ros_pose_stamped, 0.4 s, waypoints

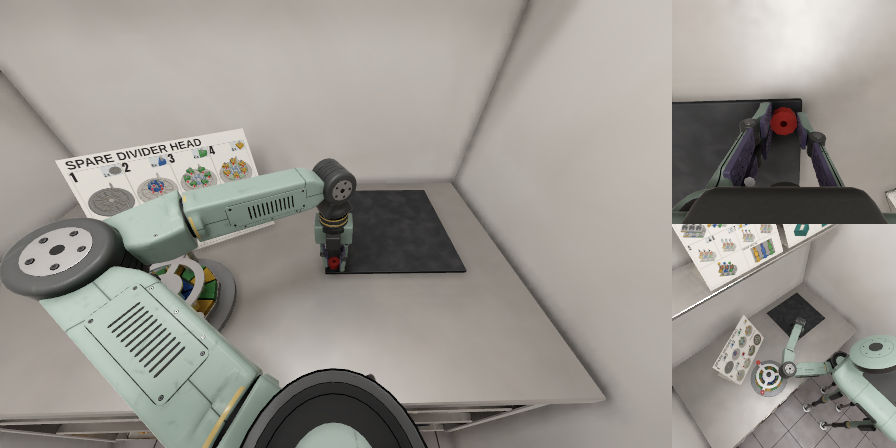R 608 -6 31, 0 0 -100, 4 100 0, 30. Base. Camera 239 -2 510, 73 -2 -68, -2 -100 0
pose: {position: {x: 0.6079, y: -0.0056, z: 0.0309}, orientation: {x: 0.022, y: 1.000, z: 0.000, w: 0.001}}
gripper: {position: 0.0300}
base: {forward: 0.0000, left: 0.0000, turn_left: 0.000}

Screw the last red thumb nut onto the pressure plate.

pose: {position: {x: 0.6079, y: -0.0056, z: 0.0348}, orientation: {x: 0.022, y: 1.000, z: 0.000, w: 0.001}}
gripper: {position: 0.0215}
base: {forward: 0.0000, left: 0.0001, turn_left: 0.000}
